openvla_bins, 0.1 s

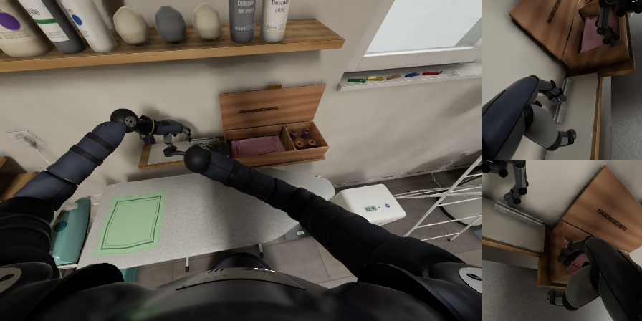R -96 -1 633, 2 49 87, 21 -85 48, 50, tips 15 14 124, 24 79 125, 6 79 125, -10 40 66, -21 39 59. L -252 -74 685, 8 52 85, -74 61 -30, 50, tips 15 -14 124, 23 -79 125, 7 -79 125, -10 -40 66, -22 -39 59. Base. Head 0 54. Camera 1602, 0 -58 -81

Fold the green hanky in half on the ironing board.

128 128 128 128 128 128 134 128 128 128 128 128 128 128 128 128 128 128 128 128 128 128 128 128 128 128 128 128 133 128 128 128 128 128 128 128 128 128 128 128 128 128 128 128 128 128 132 128 128
